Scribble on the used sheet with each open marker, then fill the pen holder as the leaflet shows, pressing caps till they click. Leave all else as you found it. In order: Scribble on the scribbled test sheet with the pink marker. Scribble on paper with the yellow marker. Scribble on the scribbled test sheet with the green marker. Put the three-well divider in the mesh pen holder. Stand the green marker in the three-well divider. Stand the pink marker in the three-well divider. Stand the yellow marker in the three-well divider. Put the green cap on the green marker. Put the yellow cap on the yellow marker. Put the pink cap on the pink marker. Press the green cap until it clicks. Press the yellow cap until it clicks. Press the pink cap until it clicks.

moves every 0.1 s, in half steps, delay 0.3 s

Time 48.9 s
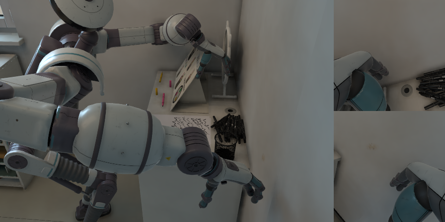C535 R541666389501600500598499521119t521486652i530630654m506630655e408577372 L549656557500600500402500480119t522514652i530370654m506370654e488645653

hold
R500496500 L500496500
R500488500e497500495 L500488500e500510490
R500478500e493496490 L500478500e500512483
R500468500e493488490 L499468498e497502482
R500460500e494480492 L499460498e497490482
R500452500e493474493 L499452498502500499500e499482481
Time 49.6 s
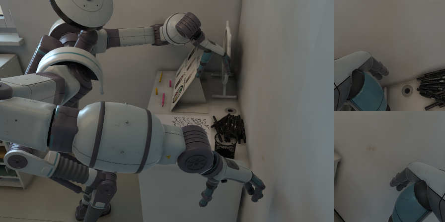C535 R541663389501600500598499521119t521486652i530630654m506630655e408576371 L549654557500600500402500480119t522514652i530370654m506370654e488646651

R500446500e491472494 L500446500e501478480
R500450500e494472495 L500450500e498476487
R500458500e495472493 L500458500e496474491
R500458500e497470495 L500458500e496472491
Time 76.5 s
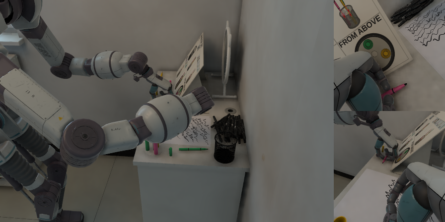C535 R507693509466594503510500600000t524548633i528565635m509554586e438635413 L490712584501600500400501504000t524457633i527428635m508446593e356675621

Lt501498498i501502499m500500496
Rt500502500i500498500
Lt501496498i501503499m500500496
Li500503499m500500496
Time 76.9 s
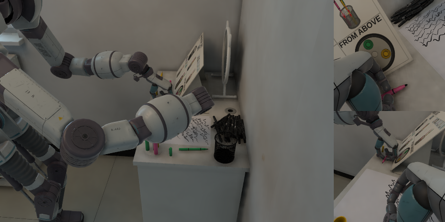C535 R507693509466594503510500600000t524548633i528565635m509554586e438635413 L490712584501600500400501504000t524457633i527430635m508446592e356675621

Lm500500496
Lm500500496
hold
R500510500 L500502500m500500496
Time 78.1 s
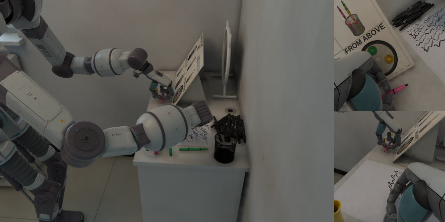C535 R507709509465594504510500600000t524548633i528565636m509554586e436641418 L491704582501600503400501504000t525455632i527430635m508445580e359674621

R500508500 L522484396534500497500
Rt501506497i502493496 L522504394536500498500
Rt502513493i503487492m500500499 L521524398536500498500
Rt503517490i504483489m500501497 L518534407532500497500e549506431
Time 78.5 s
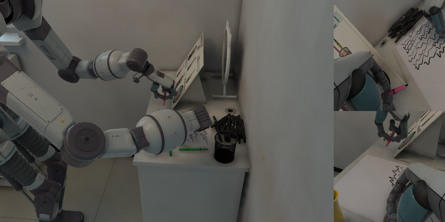C535 R507712509466594504510500600000t524548633i528565635m509554586e436642419 L495696564503597524400502504000t525455632i527430635m508445580e373677608

Rm500500496 L513532427524502497500
Rt503517491m500500496 L510522453515502498500
Rm500500497 L504512478
Rm500501497
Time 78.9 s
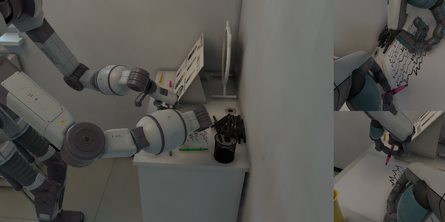C535 R507713509466594504510500600000t524549633i528564635m509555583e436642419 L499702545504589546400502504000t525455632i527430635m508445580e383679593

L499502502500500500500
hold
hold
R498506499
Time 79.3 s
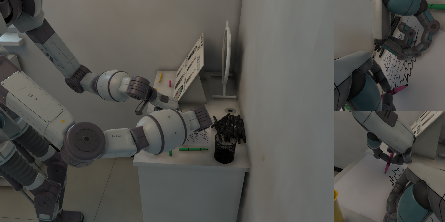C535 R507713509466594504510500600000t524549633i528563634m509555579e436642419 L499703543504587549400503505000t525455632i527430635m508445580e385679590

hold
R500508500
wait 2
L502500501
hold
Lt500498500i501504498
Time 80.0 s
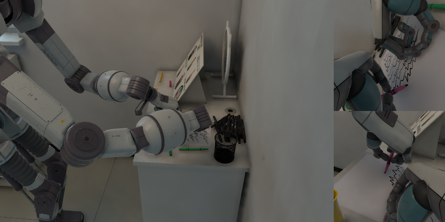C535 R507713509466594504510500600000t524549633i528563634m509556579e436642420 L499703543504587549400502505000t525455632i527430635m508445580e385679590

hold
hold
hold
hold
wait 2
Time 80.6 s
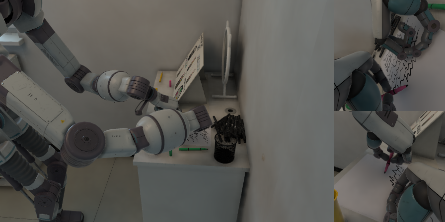C535 R507713509466594504510500600000t524549633i528563634m509556579e436642420 L499703543504587549400503505000t525456633i528431635m508445580e385679590

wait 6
L502508499
L503514497
L503516497
L501512498
L489508501
L482504503
L489502509
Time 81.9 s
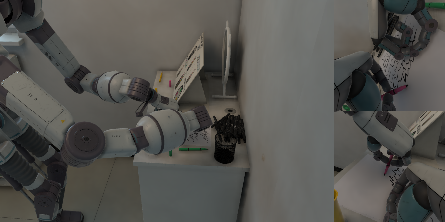C535 R507713509466594504510500600000t524549633i528563634m509556579e436642419 L500705542504587549400502505000t525456633i528431635m508445580e384679589

L504500514
L518502518
L522502517
L515502515
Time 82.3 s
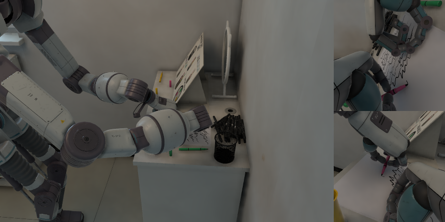C535 R507713509466594504510500600000t524549633i528563634m509556579e436642420 L497706543505587549400503505000t525456633i528431635m508445580e382680591

L501500511
L486500506
L474502503
L476502503
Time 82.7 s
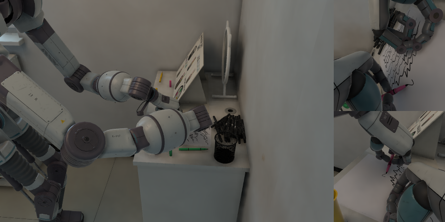C535 R507713509466594504510500600000t524549633i528563634m509556579e436642420 L500706547504587549400502504000t524456633i528431635m508445580e383679593

L484502506
L501500511e501496513
L515502515e511494513
L520502518
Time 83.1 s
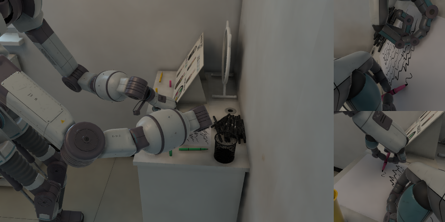C535 R507713509466594504510500600000t524549633i528563634m509556579e436642420 L496706548505587549400503505000t525456633i528431635m508445580e379680594

L518502518
L506500514
L491502508
L476502503
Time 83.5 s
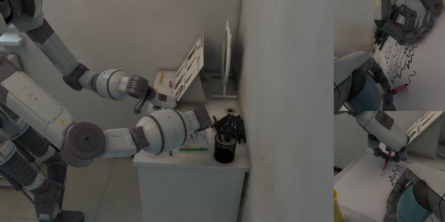C535 R507713509466594504510500600000t524549633i528563634m509556579e436642419 L498706551504587549400503505000t524456633i528431635m508445580e381679597

L472500502
L482502505
L496502507
L509502513
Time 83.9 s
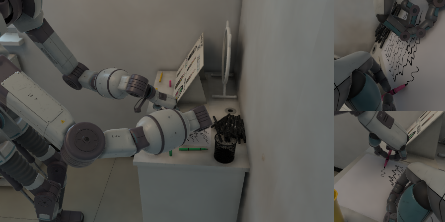C535 R507713509466594504510500600000t524549633i528563634m509556579e436642419 L495706553505587549400503505000t524456633i528431635m508445580e377679599

L520502518
L520502518
L510500515
L495500511
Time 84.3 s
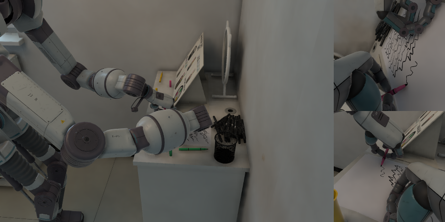C535 R507713509466594504510500600000t524549633i528563634m509556579e436642419 L496707555505587549400503505000t524456633i528431635m508445580e378679600

L484500504
L485490500
L494476498
L502468501
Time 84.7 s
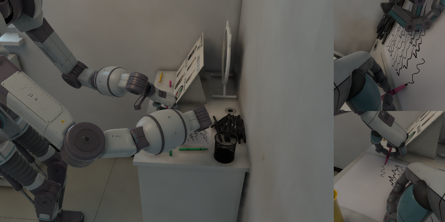C535 R507713509466594504510500600000t524549633i528563634m509556579e436642419 L495706558504587549400503505000t524456633i528431635m508445580e377679602

L502468501
L502480501e511494505
hold
L502500501
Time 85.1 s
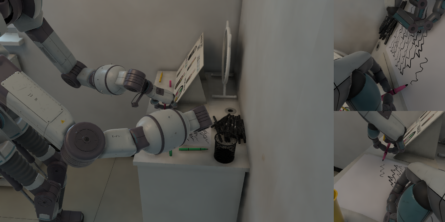C535 R507713509466594504510500600000t524549633i528563634m509556579e436642419 L494701558505587549400503505000t524456633i528431635m508445580e377678602

hold
hold
hold
hold
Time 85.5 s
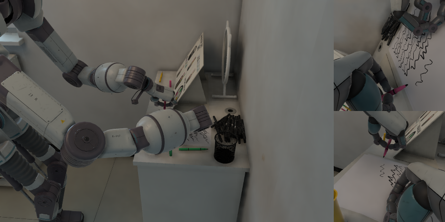C535 R507713509466594504510500600000t524549633i528563634m509556579e436642419 L494699558505587549400503505000t524456633i528431635m508445580e378678603

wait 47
L498490508492492500500
L494476519482484497500
L493470525476478495500
L490472528474476497500
L490480528472476496500
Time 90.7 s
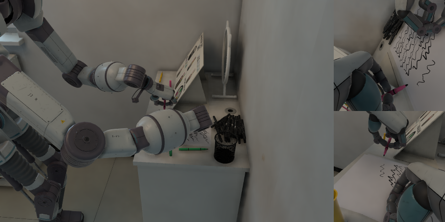C535 R507713509466594504510500600000t524549633i528563634m509556579e436642419 L494697559503590543400504499000t524456633i528431635m508445580e377678602

L491494531472474496500
L491514531474474497500
L489526530474476497500
L487540530474476497500
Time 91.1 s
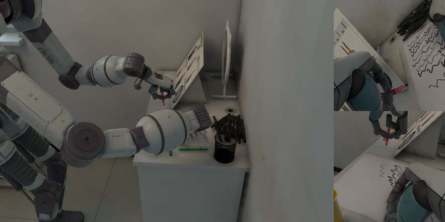C535 R507713509466594504510500600000t524549633i528563634m509556579e436642419 L491693565500597523402505479000t524456633i528431635m508445580e371681600

L489552530474476495500
L493560523480480496500
L494562513488488497500e464506494
L498548506494494498500
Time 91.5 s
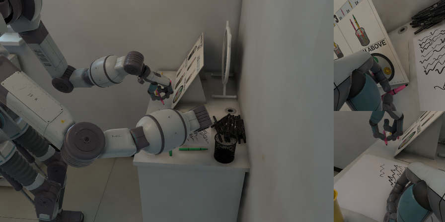C535 R507713509466594504510500600000t524549633i528563634m509556579e436642419 L488701571500600503408501460000t524456633i528431635m508445580e361684597

L499532502
L501514498
L500506500
hold
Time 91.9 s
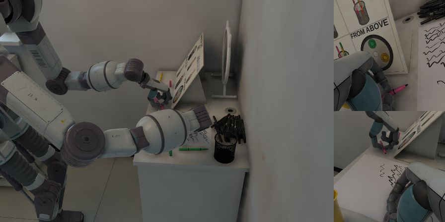C535 R507713509466594504510500600000t524549633i528563634m509556579e436642419 L488712572501600496411499455000t524456633i528431635m508445580e356685595

hold
hold
Lt501497499
L502502501
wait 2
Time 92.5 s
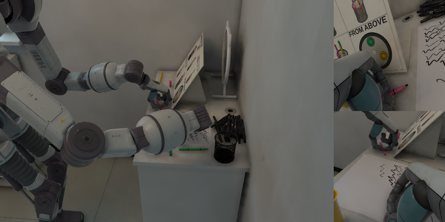C535 R507713509466594504510500600000t524549633i528563634m509556579e436642420 L488712572501600497411499455000t524456633i528431635m508445580e356685595

L502502499
Lt500499499i500502499
L502502501t500501500i500499500
hold
Lt500501500
Lt500501500i500499500
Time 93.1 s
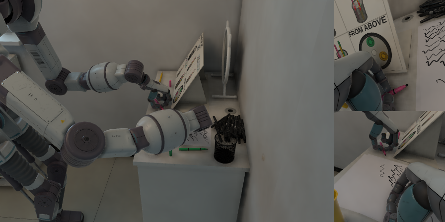C535 R507713509466594504510500600000t524549633i528563634m509556579e436642420 L488712572501600497411499455000t525456633i528431635m508445580e356685595

Lt500502500i500498500
Lt500506501i499494500m500500501
Lt500507500i499492500m500501506
Lt500505500m500501509
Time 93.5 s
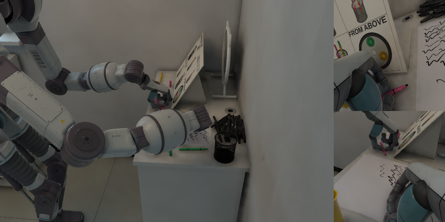C535 R507713509466594504510500600000t524549633i528563634m509556579e436642420 L488712572501600497411499455000t524457633i528430635m508445580e356685595

Lt500502500i499496501m500501509
Lm500500507
hold
hold
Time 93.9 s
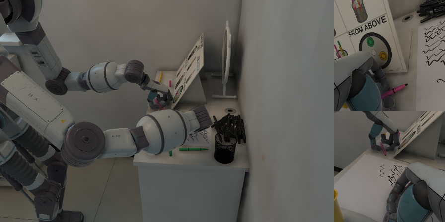C535 R507713509466594504510500600000t524549633i528563634m509556579e436642420 L488712572501600497411499455009t524463633i527422635m508446587e356685595

hold
Lm500500501
hold
hold
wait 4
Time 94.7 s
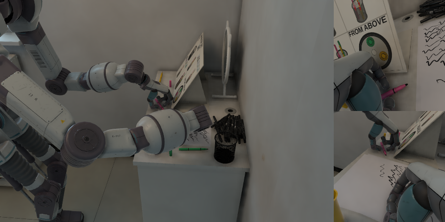C535 R507713509466594504510500600000t524549633i528563634m509556579e436642420 L488712572501600497411499455010t524464633i526421636m508446593e356685595

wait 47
L500474508500502500500
L498450522500504500500
L495446555500508500500
L491456583502514501500
L490460599502516501500
L491462604500516500500
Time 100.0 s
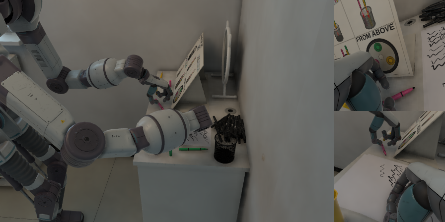C535 R507713509466594504510500600000t524549633i528563634m509556579e436642420 L487704578501600497409500458010t524464633i526421636m508446593e356683600

L491468604500516500500e480460590
L491476604501516502500
L490488607501516502500
L492496608500516500500
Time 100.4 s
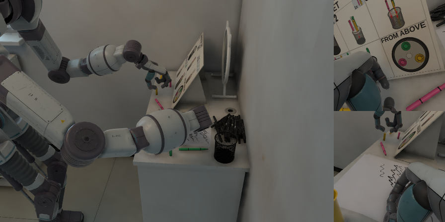C535 R507713509466594504510500600000t524549633i528563634m509556579e436642419 L484695603501600499404501471010t524464633i526421636m509446593e352676619

L490508607500518500500
L490518607500518500500
L490524605500516500500
L489526601502514501500
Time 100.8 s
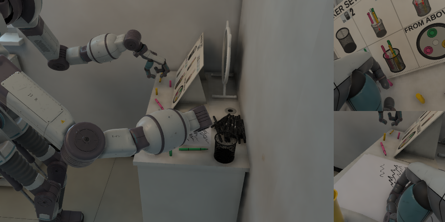C535 R507713509466594504510500600000t524549633i528563634m509556579e436642419 L482695626500600499401500484010t524464633i526421636m509446593e346666636

L493522583502512501500
L495516561501508498500
L497508530501504498500
L500504508500502500500
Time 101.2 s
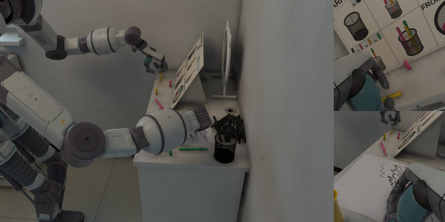C535 R507713509466594504510500600000t524549633i528563634m509556579e436642419 L480699645500600500400500494010t524464633i526421636m509446593e341657647

hold
hold
hold
hold
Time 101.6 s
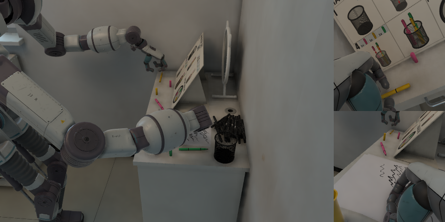C535 R507713509466594504510500600000t524549633i528563634m509556579e436642419 L480700649500600500400500496010t524464633i526421636m509446593e340655648

L503502503
L518518511
L531534522
L533542522499498502500
L526542518
L514538510
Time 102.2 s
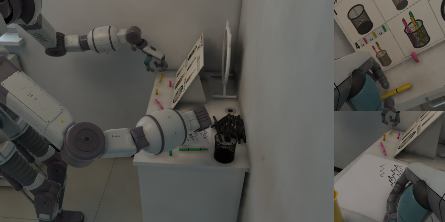C535 R507713509466594504510500600000t524549633i528563634m509556579e436642420 L482703650501600500400501496010t524464633i526420636m509446593e344656648

L503532503
L500518500
hold
hold
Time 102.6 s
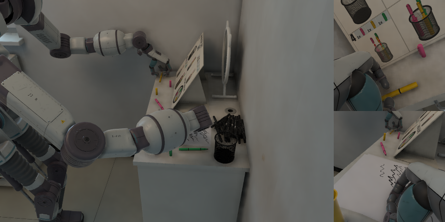C535 R507713509466594504510500600000t524549633i528563634m509556579e436642419 L487712654499600499400499496010t524464633i526421636m509446593e348658646

Lt500498500i500501500
Lt500495500i501505500
hold
L500504500
Lt500498500i500504501
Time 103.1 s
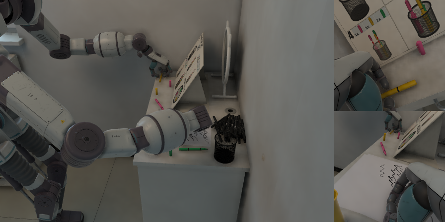C535 R507713509466594504510500600000t524549633i528563634m509556579e436642419 L487712654500600500400500495007t524462633i526422635m509446593e348658645

Lt500498500i500504501
Lt500498500i500504501
Lt499496500i500504501
Lt500501500i500500501
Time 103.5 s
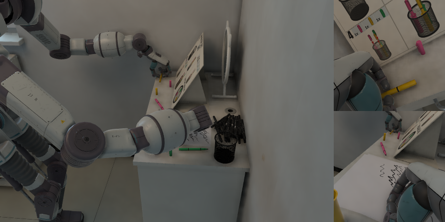C535 R507713509466594504510500600000t524549633i528563634m509556579e436642419 L487712653500600500400500495001t525458633i527428635m509446593e348658645

Lt500499499i500501499m500500499
Lt501497498i501503498m500501496
hold
Lm500500496
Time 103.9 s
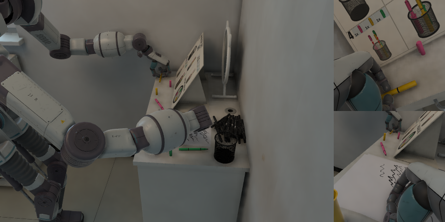C535 R507713509466594504510500600000t524549633i528563634m509556579e436642419 L487712653500600500400500495000t524457634i527430636m509446593e348658645

Lt500496499m500500496
Lm500500496
Lm500500496
Li500503499m500500496
